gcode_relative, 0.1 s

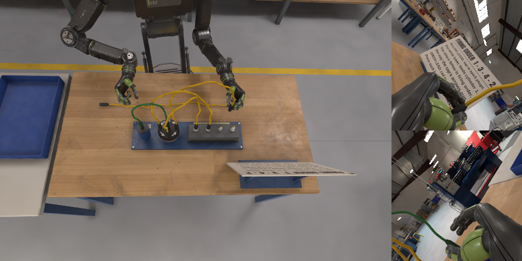R 522 -211 200, 90 43 0, 43 -90 -1, 25, tips 15 27 125, 24 67 125, 6 67 126, -10 40 66, -21 39 60. L 619 232 177, 84 -54 1, -54 -84 -1, 11, tips 15 -32 124, 24 -56 125, 7 -58 125, -10 -43 56, -22 -41 51. Base. Camera 1066 -80 1111, -35 12 -93, 19 98 6

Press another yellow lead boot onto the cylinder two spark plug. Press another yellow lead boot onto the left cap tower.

T1 G91 G1 X0.0 Y0.0 Z0.0 A0.0 B0.0 C0.0 S25.1
T2 G91 G1 X4.1 Y-3.5 Z-0.2 A0.0 B0.0 C0.0 S0.0
